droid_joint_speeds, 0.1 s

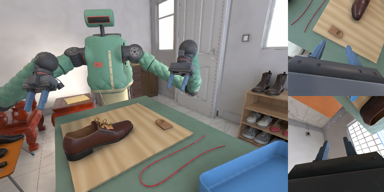R joints 59 37 -51 121 34 -98 -113, 788 -132 155, 70 0 -72, 10 99 9, 43. L joints 19 54 7 124 -101 95 -10, 654 432 160, 44 -41 -80, -69 -73 -1, 61. Torso joints 548. Base. Camera 1296 260 344, -95 3 -32, 5 100 -5

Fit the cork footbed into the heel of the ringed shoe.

[0.01, -0.22, 0.04, -0.19, 0.22, -0.46, 0.37, 0.61, 0.68, 0.17, -0.96, -0.30, 0.07, 0.26, -0.11, 0.45, -0.001, 0.000, 0.000, 0.00]
